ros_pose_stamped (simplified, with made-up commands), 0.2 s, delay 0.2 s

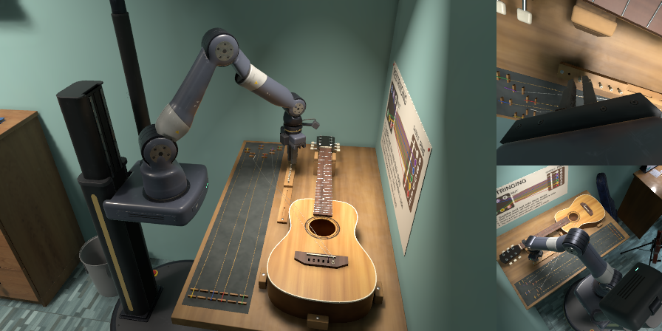R 473 245 60, 0 1 -100, 57 -82 -1, 15. Base. Camera 569 -975 816, -18 82 -54, 98 19 -4
pose: {position: {x: 0.4728, y: 0.2451, z: 0.0603}, orientation: {x: -0.954, y: -0.300, z: 0.001, w: 0.004}}
gripper: {position: 0.0151}
base: {forward: 0.0000, left: 0.0000, turn_left: 0.000}

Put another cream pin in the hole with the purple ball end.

pose: {position: {x: 0.4727, y: 0.2470, z: 0.0586}, orientation: {x: -0.954, y: -0.300, z: 0.000, w: 0.005}}
